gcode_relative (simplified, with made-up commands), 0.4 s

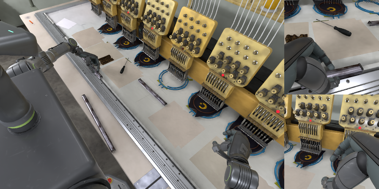R 620 -249 256, 21 54 -81, 97 0 26, 27, tips 18 24 148, 18 87 149, 7 52 89, -12 48 79, -26 46 71. L 481 708 33, -13 -57 -81, -98 -2 17, 8, tips 19 -39 148, 18 -76 149, 8 -52 80, -12 -49 72, -25 -48 65. Camera 131 -336 975, 39 52 -76, 80 -60 0

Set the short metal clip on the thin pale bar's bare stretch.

T1 G91 G1 X0.0 Y0.0 Z0.0 A0.0 B0.0 C0.0 S26.9
T2 G91 G1 X0.0 Y0.0 Z0.0 A0.0 B0.0 C0.0 S10.4
T2 M100 (thumb) 0.6 3.5 0.5
T2 M100 (index) -0.1 -4.7 0.7
